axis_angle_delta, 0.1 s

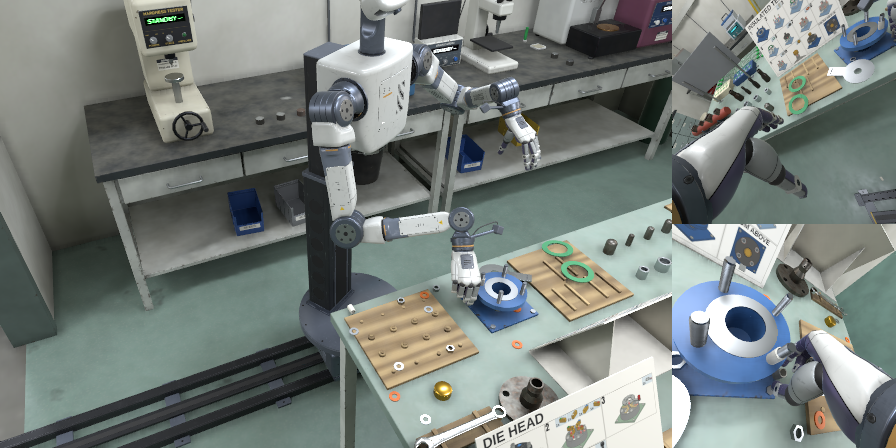R 530 -216 829, 0 -1 -100, 64 -77 0, 14, tips 15 26 124, 15 68 125, 6 43 74, -10 40 66, -22 39 59. L 448 263 1017, 0 0 -100, -94 34 0, 96, tips 15 12 123, 21 -106 124, 4 -106 125, -13 -107 122, -28 -104 102. Base. Camera 853 -1280 1906, -47 64 -61, 81 59 -1

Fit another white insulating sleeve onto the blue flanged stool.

right position: 0.0 0.0 0.0; rotation: 0.86 -0.17 0.49 0.1; gripper: 0.8; thumb: 0.0 0.4 0.0; index: 0.0 -0.5 0.0; middle: 0.0 0.0 0.0; ring: 0.0 0.0 -0.1; little: 0.0 0.0 0.0
left position: 0.0 0.0 0.0
base: 0.0 0.0 0.0
